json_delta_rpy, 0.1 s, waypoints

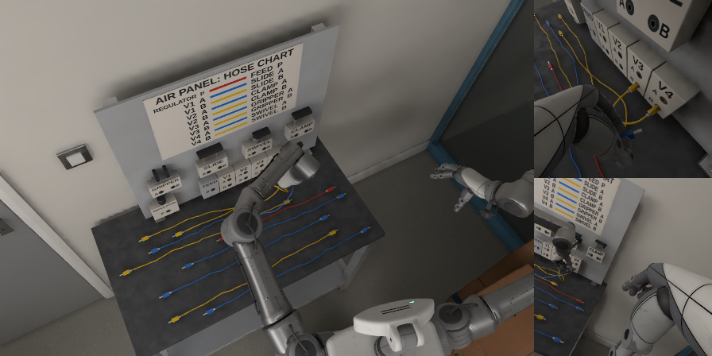R 455 -299 396, 16 24 -96, 94 27 23, 104, tips 9 -10 133, 25 112 135, 6 113 135, -11 113 131. L 749 105 106, 40 -40 -83, 3 -89 45, 0, tips 18 -40 123, 19 -61 123, 7 -48 68, -11 -47 60. Base. Camera -90 383 1598, 49 -11 -87, -17 -98 2

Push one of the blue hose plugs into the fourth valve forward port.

{"right": {"position": {"x": 0.5, "y": -0.2, "z": -0.5}, "index": {"index_x": 0.1, "index_y": 0.0, "index_z": 0.0}, "middle": {"middle_x": 0.1, "middle_y": 0.0, "middle_z": 0.0}, "ring": {"ring_x": -0.1, "ring_y": 0.0, "ring_z": 0.0}}, "left": {"position": {"x": 25.8, "y": 15.4, "z": -3.3}, "rotation": {"roll": -4.1, "pitch": 2.9, "yaw": 13.1}, "thumb": {"thumb_x": 2.0, "thumb_y": -17.0, "thumb_z": -8.0}, "index": {"index_x": 3.0, "index_y": 16.0, "index_z": -9.0}, "middle": {"middle_x": 0.0, "middle_y": 0.0, "middle_z": 0.5}, "ring": {"ring_x": 0.0, "ring_y": -0.1, "ring_z": 0.6}}}
